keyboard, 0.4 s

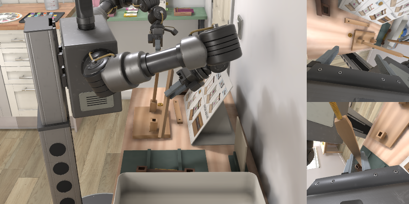R 43 617 1222, -78 62 -1, 50 64 59, 18. L 4 634 1632, -1 77 -64, 0 -64 -77, 110. Base. Camera 840, -1 47 88, 100 3 0

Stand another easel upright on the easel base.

R> a13 r14 w45 i26 q18 j5 x18
